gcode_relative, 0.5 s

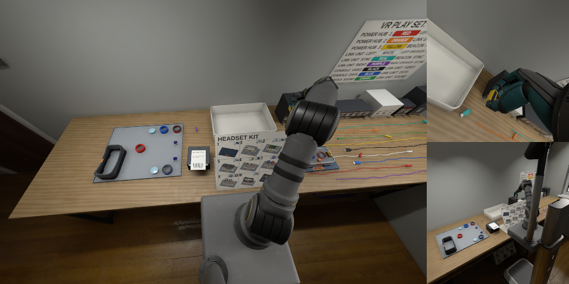R 545 -295 1029, 0 0 -100, 98 -18 0, 21, tips 14 22 105, 18 58 105, 4 54 105. Base. Head -5 55. Camera 12 151 1540, 57 -5 -82, -9 -100 0

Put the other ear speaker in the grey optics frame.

G91 G1 X-120.1 Y-53.6 Z-16.4 A-0.1 B0.0 C7.4 S6.1
